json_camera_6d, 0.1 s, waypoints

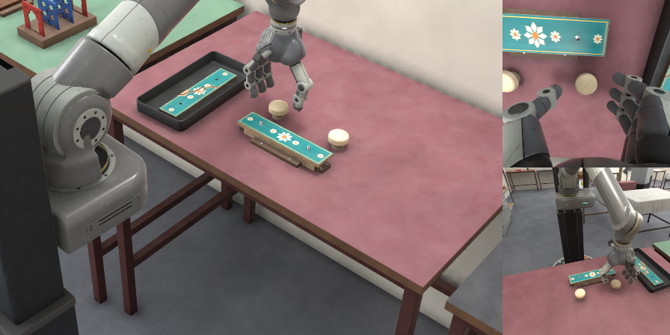R 68 -178 2003, -3 78 63, -76 -42 50, 86, tips 0 -56 176, 30 53 178, 0 53 178, -30 54 178. Base. Camera 1988, 3 -78 -63
{"arm": {"position": [0.068, -0.178, 2.003], "rotation": [-0.652, 0.463, -0.600, -0.758, -0.425, 0.496], "gripper": 0.086, "thumb": [0.000, -0.056, 0.176], "index": [0.030, 0.053, 0.178], "middle": [0.000, 0.053, 0.178], "ring": [-0.030, 0.054, 0.178]}, "base": [0.000, 0.000, 0.000]}

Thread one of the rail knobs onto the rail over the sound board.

{"arm": {"position": [0.067, -0.163, 2.017], "rotation": [-0.664, 0.455, -0.593, -0.747, -0.435, 0.503], "gripper": 0.068, "thumb": [0.000, -0.049, 0.176], "index": [0.030, 0.041, 0.178], "middle": [0.000, 0.041, 0.178], "ring": [-0.030, 0.042, 0.178]}, "base": [0.000, 0.000, 0.000]}
